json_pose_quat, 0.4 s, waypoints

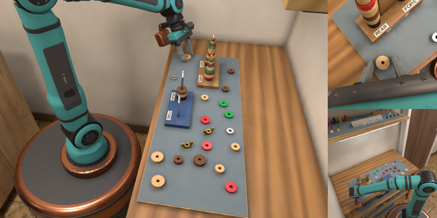R 479 319 31, 37 -21 -91, -50 -86 0, 50. Camera 496 -712 712, -8 70 -71, 99 12 0
{"arm": {"position": [0.479, 0.319, 0.031], "rotation": [0.057, 0.943, -0.254, 0.209], "gripper": 0.050}}

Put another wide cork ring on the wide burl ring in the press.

{"arm": {"position": [0.479, 0.319, 0.029], "rotation": [0.057, 0.941, -0.261, 0.210], "gripper": 0.029}}
